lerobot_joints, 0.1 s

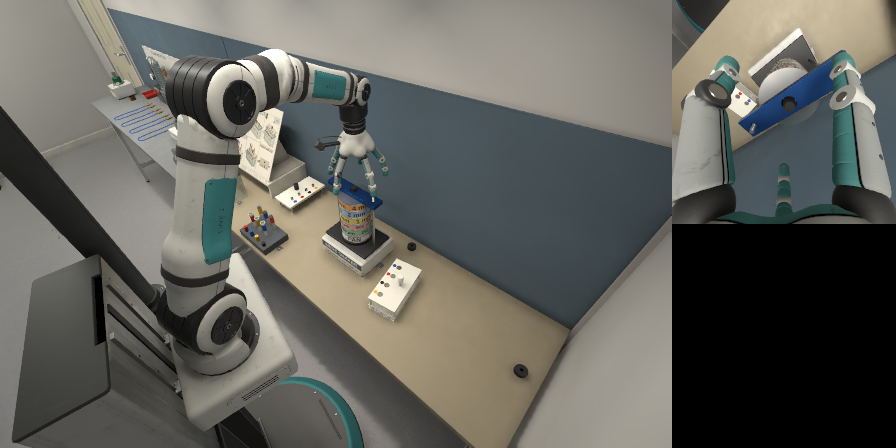R joints -27 23 92 0 65 14, 558 252 1141, 0 0 -100, 98 22 0, 156, tips 0 -86 148, 85 -28 148, 51 70 148, -50 69 148, -89 -29 146. Torso joints 751. Base. Camera 139 -397 1696, 33 64 -69, 85 -53 -9
{"j1.pos": -26.8, "j2.pos": 23.0, "j3.pos": 91.8, "j4.pos": -0.2, "j5.pos": 65.3, "j6.pos": 14.3, "grip.pos": 99, "thumb_x.pos": 0.0, "thumb_y.pos": -86.4, "thumb_z.pos": 148.1, "index_x.pos": 85.4, "index_y.pos": -27.7, "index_z.pos": 148.3, "middle_x.pos": 50.6, "middle_y.pos": 69.8, "middle_z.pos": 148.2, "ring_x.pos": -50.1, "ring_y.pos": 68.7, "ring_z.pos": 148.2, "little_x.pos": -88.5, "little_y.pos": -28.6, "little_z.pos": 145.9, "t1.pos": 751.1, "forward.pos": 0.0, "left.pos": 0.0, "turn_left.pos": 0.0}

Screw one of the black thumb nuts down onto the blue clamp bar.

{"j1.pos": -26.8, "j2.pos": 23.0, "j3.pos": 91.8, "j4.pos": -0.2, "j5.pos": 65.3, "j6.pos": 14.3, "grip.pos": 100, "thumb_x.pos": 0.0, "thumb_y.pos": -91.7, "thumb_z.pos": 146.7, "index_x.pos": 86.2, "index_y.pos": -28.0, "index_z.pos": 146.4, "middle_x.pos": 52.6, "middle_y.pos": 72.5, "middle_z.pos": 147.0, "ring_x.pos": -52.9, "ring_y.pos": 72.9, "ring_z.pos": 146.9, "little_x.pos": -86.3, "little_y.pos": -27.7, "little_z.pos": 147.0, "t1.pos": 751.0, "forward.pos": 0.0, "left.pos": 0.0, "turn_left.pos": 0.0}
